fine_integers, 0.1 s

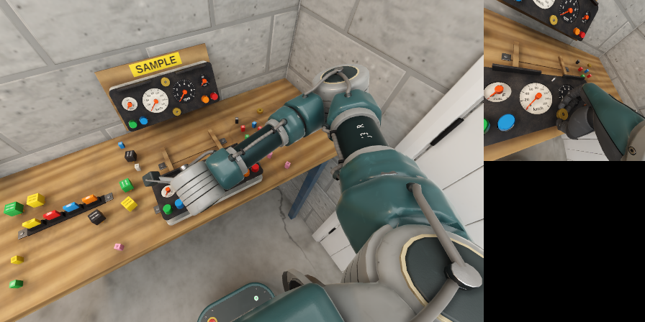R 398 -83 65, -1 1 -100, 83 -56 -1, 17, tips 14 31 124, 23 64 125, 6 64 125, -10 43 56, -22 42 51. Base. Camera 118 -35 587, 52 -24 -82, -43 -90 0
39777,-8301,6483,-27598,-14737,19,1729,1413,3142,12358,2346,6352,12504,619,6390,12512,-969,4325,5557,-2173,4156,5099,0,0,0

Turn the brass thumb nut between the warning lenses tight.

39872,-8219,6494,-29986,-9312,211,261,1792,4318,12056,2272,5950,12399,611,5884,12365,-980,4350,5536,-2115,4068,5163,-4,9,-1
